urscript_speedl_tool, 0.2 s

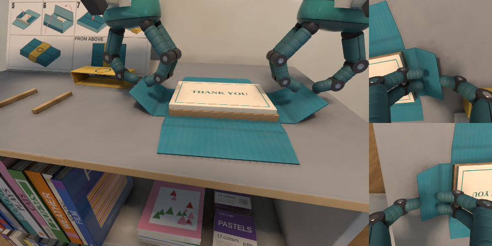R 190 105 273, -8 100 1, -99 -8 11, 24, tips 0 -24 132, 12 18 131, -12 18 131. L -68 103 296, 8 100 -4, -93 9 36, 23, tips 0 22 130, 12 -18 130, -12 -18 130. Base. Head 11 32. Camera 191, 0 52 85, 100 0 0

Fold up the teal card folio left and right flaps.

speedl(in_tool([-0.001, 0.064, -0.032, 0.00, 0.00, 0.00]), a=5) # right
rq_move(223) # right
set_thumb([0.000, 0.008, -0.005]) # right
set_index([0.000, 0.000, 0.000]) # right
set_middle([0.000, 0.000, 0.000]) # right
speedl(in_tool([-0.014, -0.063, -0.030, 0.00, 0.00, 0.00]), a=5) # left
rq_move(222) # left
set_thumb([0.000, -0.005, -0.001]) # left
set_index([0.000, 0.000, 0.000]) # left
set_middle([0.000, 0.000, 0.000]) # left
set_base([0.000, 0.000, 0.00])
set_head([0.00, 0.00])
